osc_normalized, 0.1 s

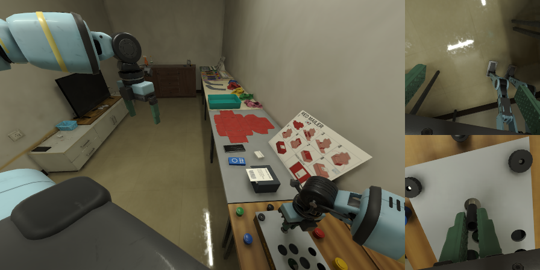R 447 -146 100, 0 0 -100, 52 -85 0, 13. L 419 425 413, 0 0 -100, 0 -100 0, 110. Base. Camera 128 40 648, 72 37 -59, 45 -89 0

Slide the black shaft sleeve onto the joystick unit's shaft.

[-0.001, 0.000, -0.047, -0.008, -0.003, 0.000, 0.56, 0.000, 0.000, 0.000, 0.000, 0.000, 0.000, -1.00, 0.000, 0.000, 0.000]
